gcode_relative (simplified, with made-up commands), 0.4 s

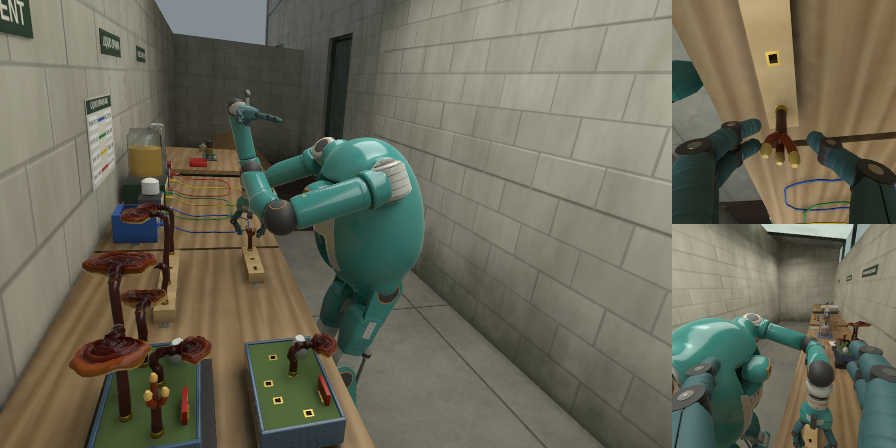R 302 -248 489, -18 98 -7, 98 18 2, 126, tips 0 -75 146, 12 74 147, -12 74 147. L 350 -126 115, -6 -27 -96, 97 -26 1, 47, tips 0 32 146, 12 -31 147, -12 -32 147. Base. Camera 634 1211 616, -40 -86 -31, -92 39 10

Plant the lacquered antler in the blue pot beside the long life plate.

T2 G91 G1 X-1.2 Y-7.7 Z-31.1 A-0.1 B0.5 C0.0 S28.7
T2 M100 (thumb) 0.0 -4.4 0.0
T2 M100 (index) 0.0 5.1 0.0
T2 M100 (middle) 0.0 5.2 0.0
